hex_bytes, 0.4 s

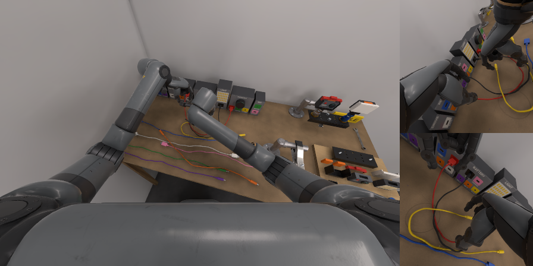R 21 549 422, -5 99 -16, 27 17 95, 44, tips 17 5 121, 27 87 122, 6 44 75, -13 40 67. L -80 487 509, 5 100 -1, -85 4 -52, 14, tips 25 -24 124, 26 -75 125, 6 -35 76, -12 -33 68. Base. Head 0 58. Camera 1441, 0 85 53, 100 0 0

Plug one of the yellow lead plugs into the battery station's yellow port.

73191E80A6B982B8B9CF18008B57A07ED73F7A4800800800800800800800800800800800800DBF800800800800800800800800800800800800800800800800800
